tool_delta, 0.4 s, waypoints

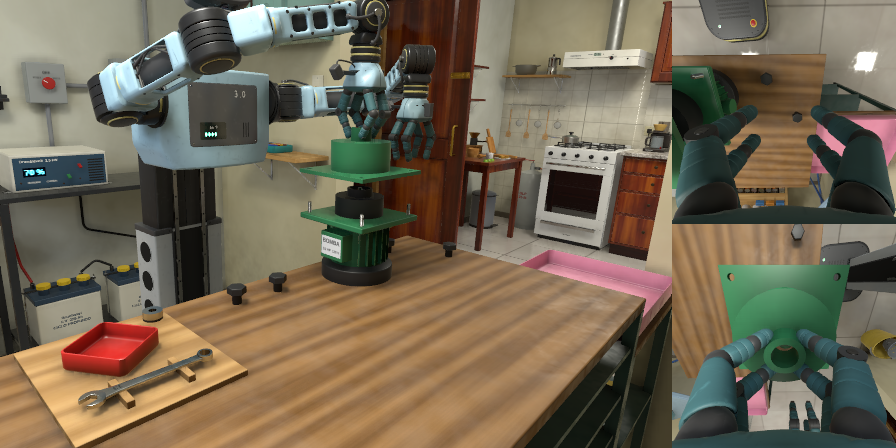R 56 62 989, 0 100 0, -70 0 71, 22, tips 20 -18 130, 19 20 131, -19 14 129, -19 -12 129. L 191 124 1173, 0 100 0, 71 0 70, 54, tips 19 35 131, 19 -35 131, -19 -35 131, -19 35 131. Base. Camera 1253, 1 25 97, 100 -3 0

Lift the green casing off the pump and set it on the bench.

R574471431500500500485t499520491i500468484m500478488r500521489 L478359494501500516501t499500499i500499500m500500500r500500500 B500500500
